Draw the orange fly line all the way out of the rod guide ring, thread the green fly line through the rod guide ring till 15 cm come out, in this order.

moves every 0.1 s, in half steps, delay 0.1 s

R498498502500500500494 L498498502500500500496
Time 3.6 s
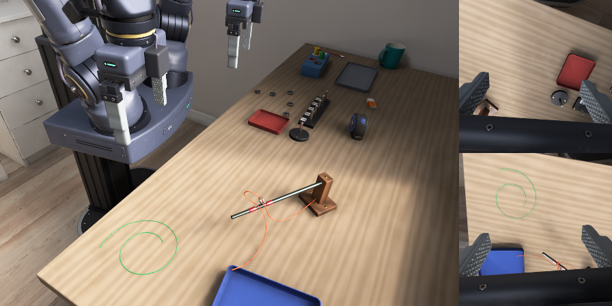C540 R470572354500600500528500596110e408503402 L511573429500600500528500596110e483505502

R496504501500496500500 L499500494498500500500
R492512501500490500480 L500504480496502499486
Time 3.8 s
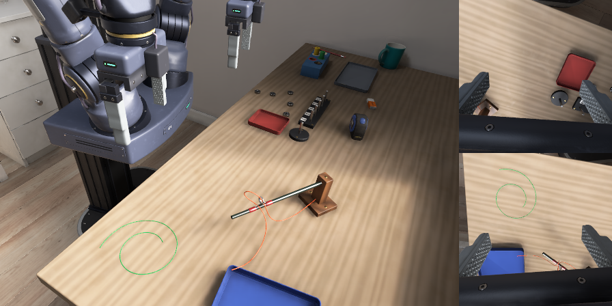C540 R470572354500600500527500596110e408503402 L511573428500600500528500596106e483505501

R484522497500482500500 L499510459494502497500
R477532494500474500469 L499516437491504496488
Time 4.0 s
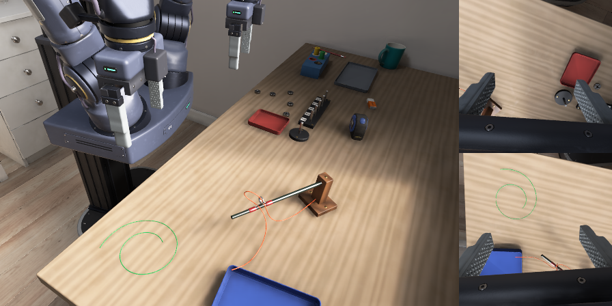C540 R468575354500600500521500598091e408503402 L511574424501600498529502596096e484506498

R471542491500468500500 L500518419489504496500
R469548490498466500480 L502520409487504496487
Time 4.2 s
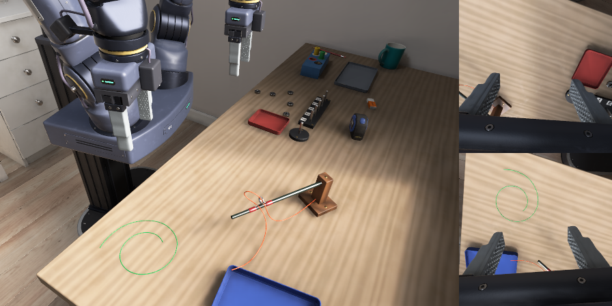C540 R465579353500600501509499600074e408503402 L511576415502600494531505595084e485508492

R467550490498464500500 L501522403485504493500
R467550490500462500481 L501522401485506493488
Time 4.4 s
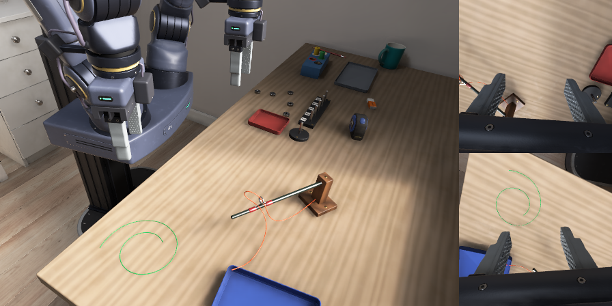C540 R463584352500600500499500600057e408503403 L512578407503599490532508594071e486510489

R467548490500462500500 L501520405485506493500
R467550492500462500481 L501522403485504493487
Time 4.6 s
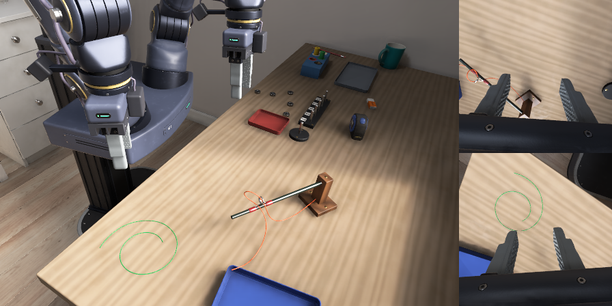C540 R459591350500600500481500598040e408503402 L512582393506599484535513593059e487515478

R469550492498464500500 L501522403485504493500
R469550490498464500483 L501522401485506493487
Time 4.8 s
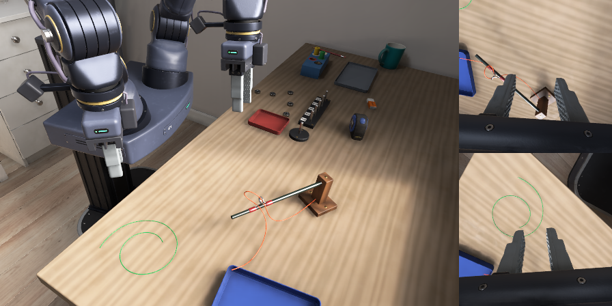C540 R455596349500600500468500595023e409503402 L512584383508597479536517592046e487520471

R471550491500462500500 L503524401485506493500
R477548494500462500500 L505528405483504493500
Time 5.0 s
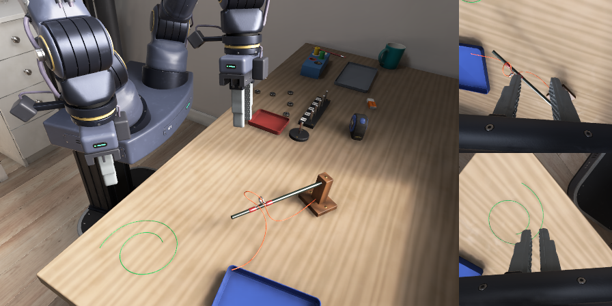C540 R452602347500600500455500589008e411503401 L512587372509596474539521590034e486526463

R482552497500462500500 L504538419483504493500
R486558500498462500500 L507548440487504494500
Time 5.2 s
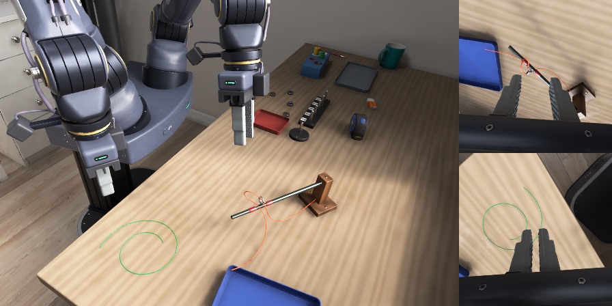C540 R451608347500600500443500582008e413503398 L513591363511594468541525588034e486532457

R492556501498466500500 L509546463491504494500
R495552503500468500500 L508536479493502495500
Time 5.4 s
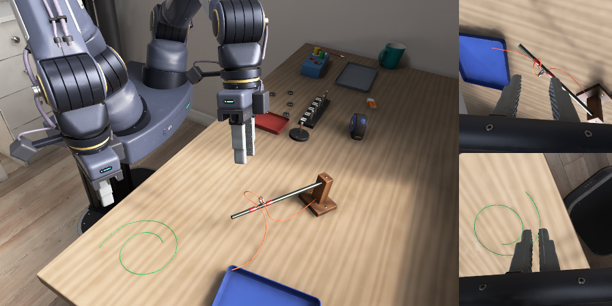C540 R450614347500600500433500574008e416504395 L514596358512593465542527587034e486536454

R497540504500474500500 L503520492
R499528504498480500500
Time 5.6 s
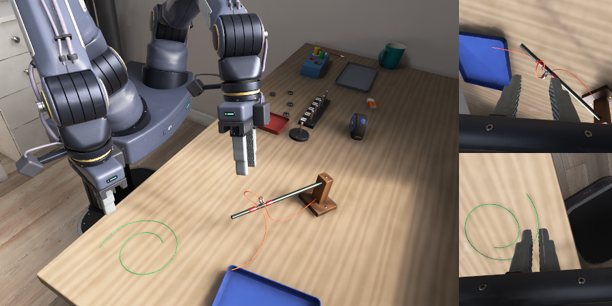C540 R449619347500600500425500566008e420504392 L514599357514592464543527586034e487537454

R500514502498490500500 L498498502
hold
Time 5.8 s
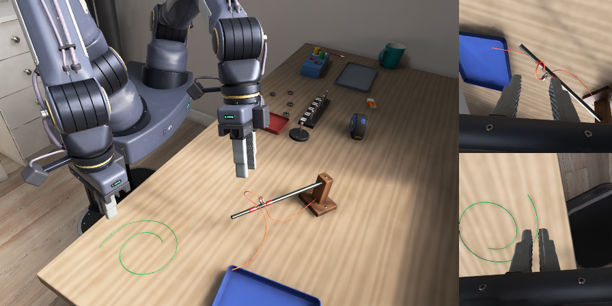C540 R450621347500600500422500563008e421504391 L514599357514592464543528586034e487537454

hold
hold
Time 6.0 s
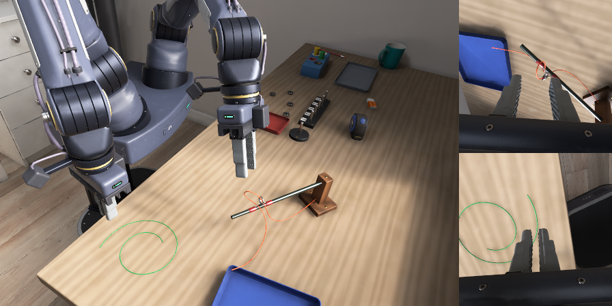C540 R450621347500600500422500563008e421504391 L514599356514592464543528586034e486537453

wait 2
R499496504 L499498504
L499496506
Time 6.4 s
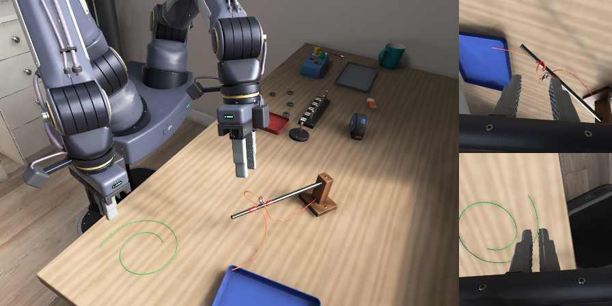C540 R450621347500600500422500563008e421504391 L514599356514592464543528586034e487537454

hold
hold
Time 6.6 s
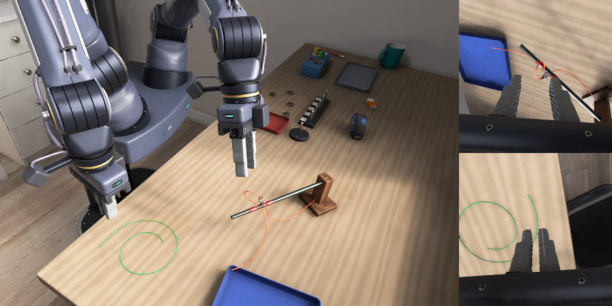C540 R450621347500600500422500563008e421504392 L514599357514592464543528586034e487536454

hold
R499514504 L500510498498498502496
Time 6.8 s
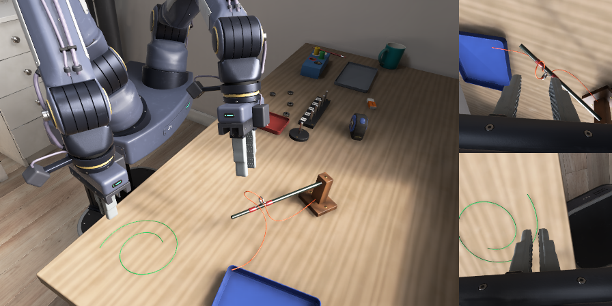C540 R450621347500600500422500563008e421504392 L514599357514592464543528586034e487536454

R501532506500502500500 L503522492498496502491
R503546509500506500500 L506532489500494502500
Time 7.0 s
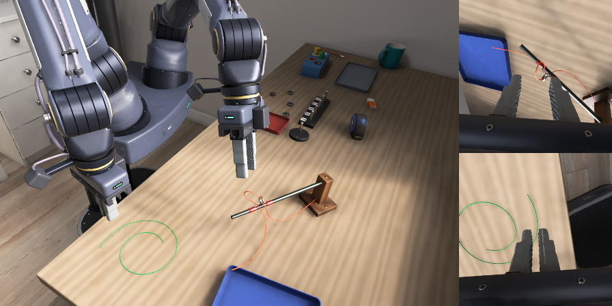C540 R450625347500600500423500563008e423505389 L515601356513592463541529586034e487538453

R500550510500506500500 L506532489499492504500
R501544508 L506528491
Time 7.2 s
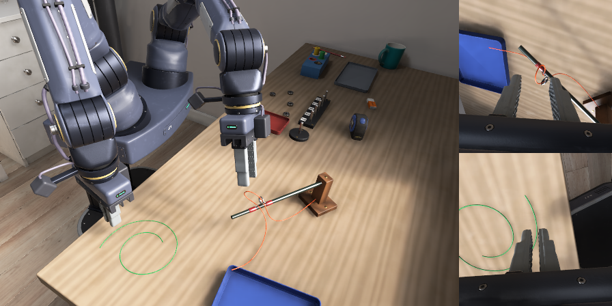C540 R450630348500600500424500565008e427507386 L516605354513592464538529588025e487541451

R499532506 L503522492
R499520504 L501518494
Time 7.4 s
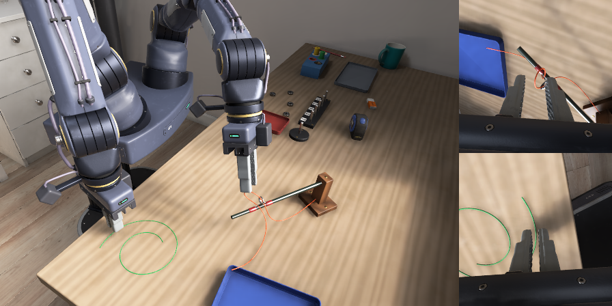C540 R450634349500600500424500565008e430508383 L516608353513592464538529588025e488543450

R500510502 L501516496
R500506500
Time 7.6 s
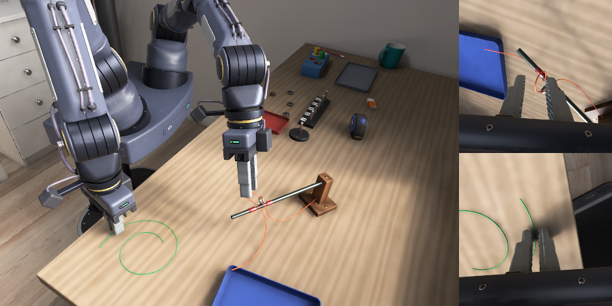C540 R450636349500600500424500565008e431508382 L516610352513592463538529588025e488545449

R500504502
hold
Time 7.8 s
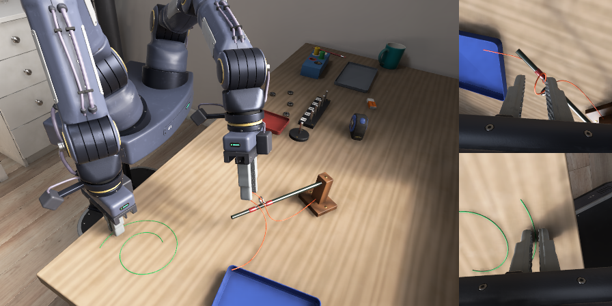C540 R450636348500600500424500565008e431509381 L517610352513592463538529588025e488545449

hold
L498500502500500500476
R500500502500500500492
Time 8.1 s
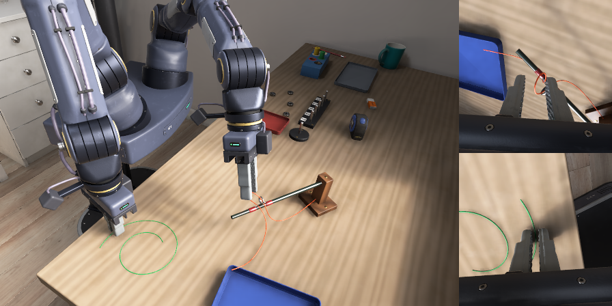C540 R450636348500600500424500565008e431509381 L516610352513592463538529588025e488545449

R500498502
hold
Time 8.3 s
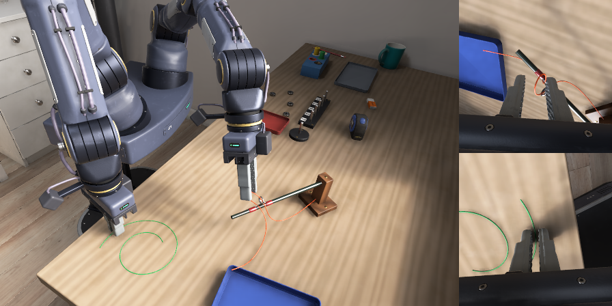C540 R450636348500600500424500565008e431509381 L516610352513592464538529588023e488545449

hold
hold
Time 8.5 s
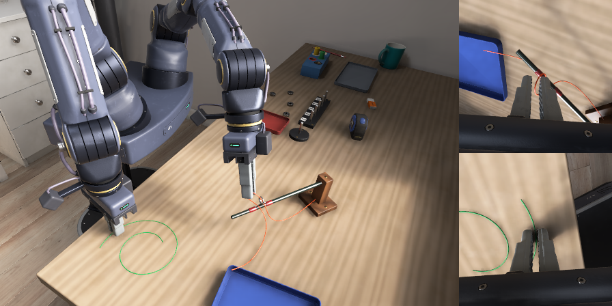C540 R450636348500600500424500565000e431509381 L516610352513592464538529588000e488545449

hold
hold
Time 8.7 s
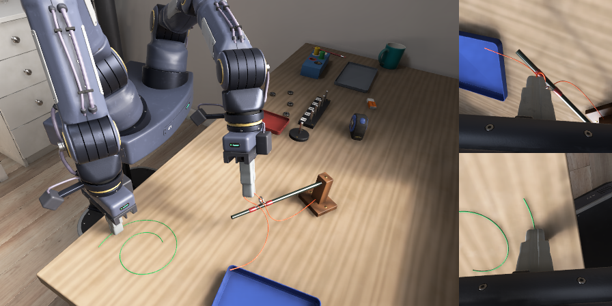C540 R450636348500600500424500565000e431509381 L516610352513592464538529588000e488545449

hold
R497484504 L497484508500504498500
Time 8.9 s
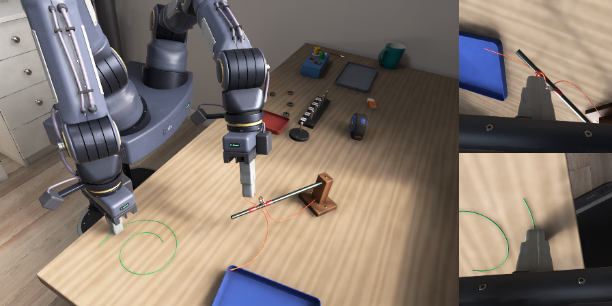C540 R450636348500600500424500565000e431509381 L516610352513592464538529588000e488545449

R500470502 L494466511503510496500
R502462502500502498500 L491448517507516495500
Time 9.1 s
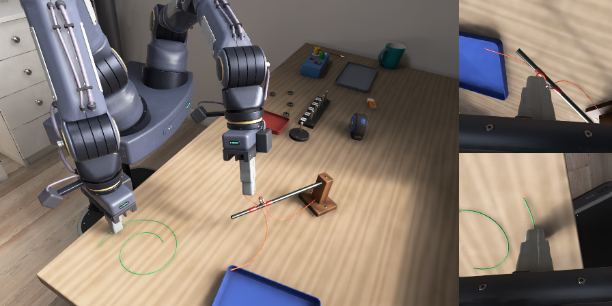C540 R450633349500600500424500565000e429507384 L516607353513592464541528587000e488543450

R506460501500506500500 L489436518509520495500
R510464502500516500500 L486432522509520495500
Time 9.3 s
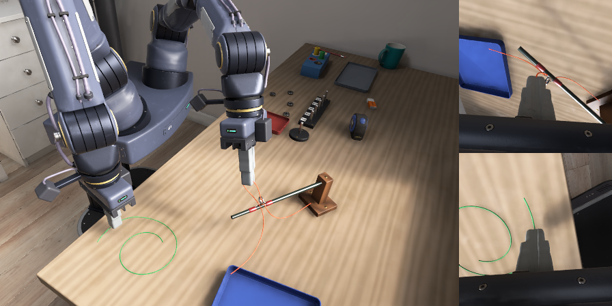C540 R451629348500600500426500567000e426506387 L515601355512593466548524584000e487541451

R514470500500524498500 L486432524509522495500
R518470499500530498500 L483434527509524494500
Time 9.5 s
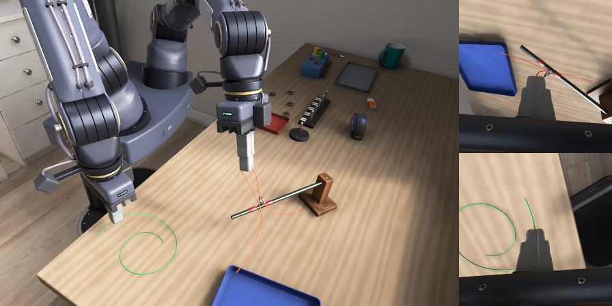C540 R452626348501600500432500573000e424505388 L513593357511594468555521581000e486539452

R520468500502534500500 L480436531509522494500
R522466502502534500500 L477434541509524495500
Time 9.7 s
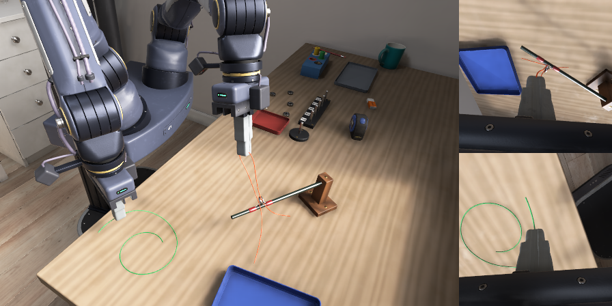C540 R455623348501600501442500581000e423505390 L511587360511595471562517577000e485536453

R522466500502534498500 L471430548511528496500
R522468500500534498500 L466432555511530496500
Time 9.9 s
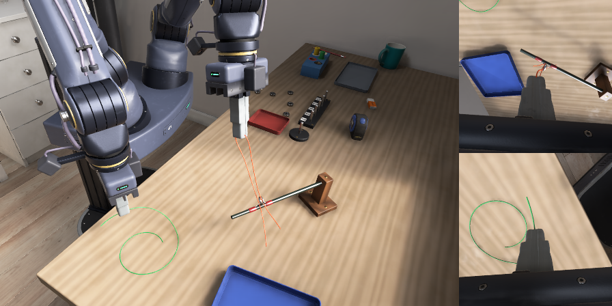C540 R457619348501600501453499588000e422505391 L509579365509596473570513570000e484531457

R522468500500534498500 L464434557511530496500
R522468502502534498500 L465434559511530496500
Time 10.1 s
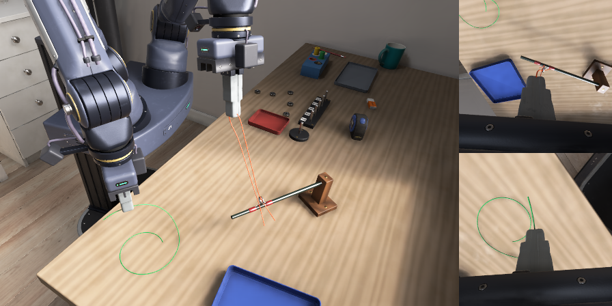C540 R460616348502600501464500593000e421504392 L505572371508597476578509562000e483526461

R522468500502534498500 L463434560511530496500
R520470500502530500500 L463438558511528498500
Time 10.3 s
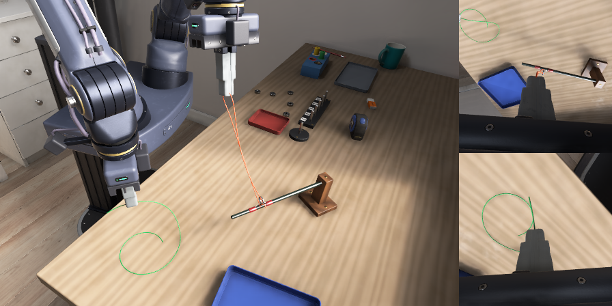C540 R462612348502600502476499597000e420504392 L501565377507597479584506553000e482522465

R518474501500526500500 L466444553511526498500
R512480502500520500500 L477458539506520499500
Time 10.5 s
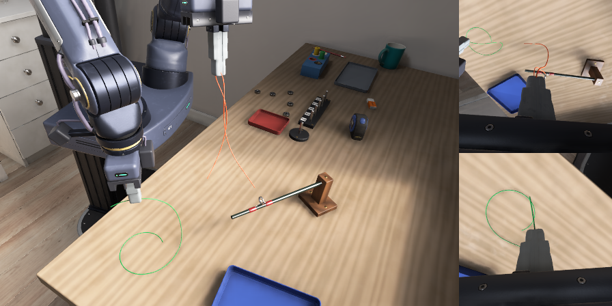C540 R464610348502600502486499599000e420504392 L498559383506598482589503545000e480519469

R508486501500514500500 L483472527504512499500
L491488515502506500500
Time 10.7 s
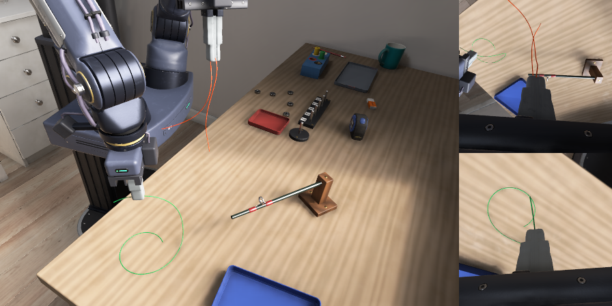C540 R465608347502600502492499600000e419504393 L496556385505598483591502540000e480517471

L495494505502502500500
L500498502
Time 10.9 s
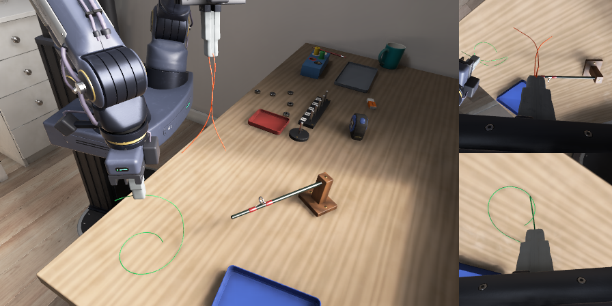C540 R466608347502600502492498600000e420504393 L495556386505598483592502539000e480517471

hold
R498498502
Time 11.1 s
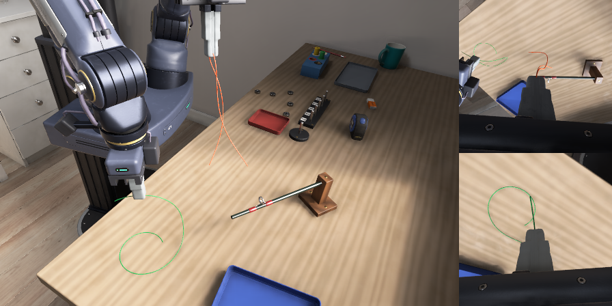C540 R466608347502600502492498600000e420504393 L496556386505599484592502539000e480517470

hold
hold
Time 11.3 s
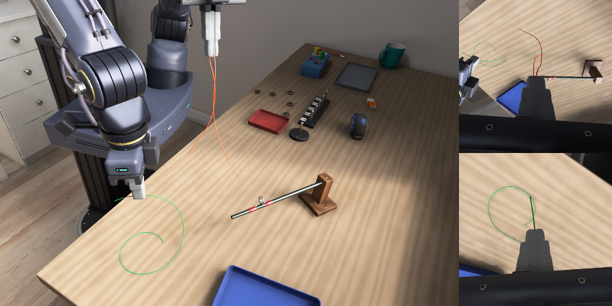C540 R465608347502600502492498600000e420504393 L496556386505599484592502540000e480517470

hold
hold
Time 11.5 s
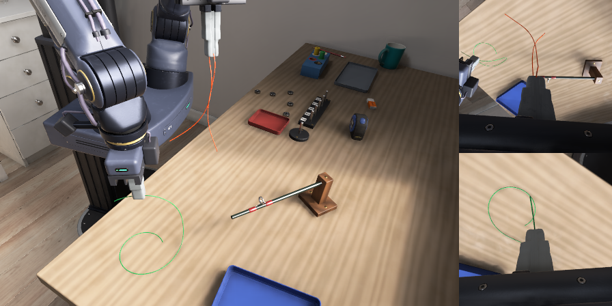C540 R465608347502600502492498600000e420504393 L496556386505599484592502540000e480517470

hold
hold
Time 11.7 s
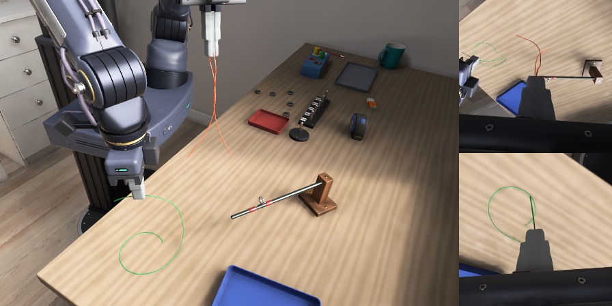C540 R465608347502600502492498600000e420504393 L496556386505599484592502540000e480517470

hold
hold
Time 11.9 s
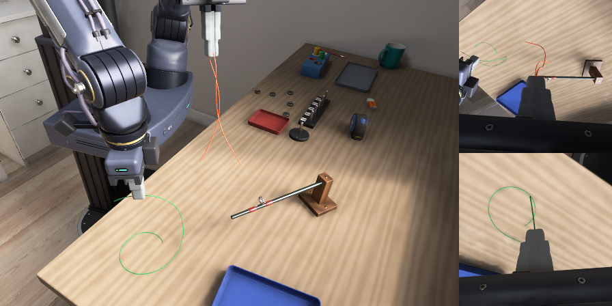C540 R465608347502600502492498600000e420504393 L496556386505599484592502540000e480517470

hold
hold
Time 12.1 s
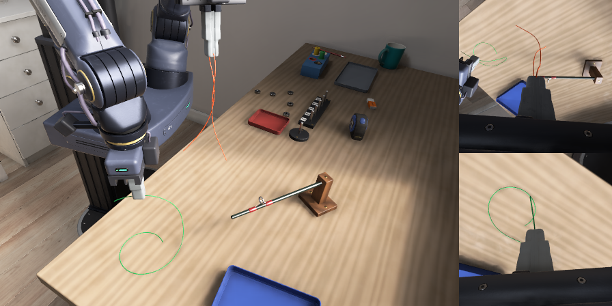C540 R465608347502600502492498600000e420504393 L496556386505599484592502540000e480517470

hold
hold
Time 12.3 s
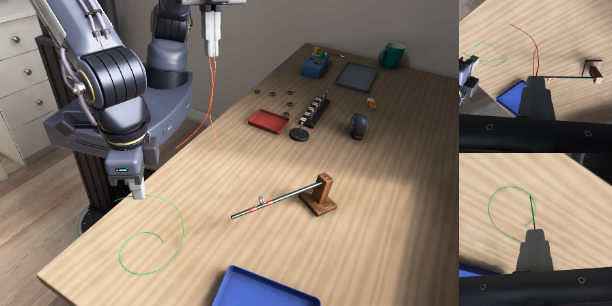C540 R465608347502600502492498600000e420504393 L496556386505599484592502540000e480517470

hold
hold
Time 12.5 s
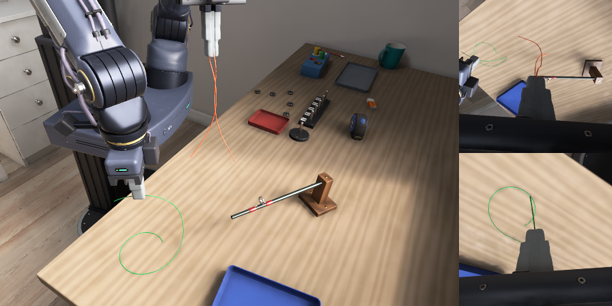C540 R465608347502600502492498600000e420504393 L496556386505599484592502540000e480517470

hold
hold
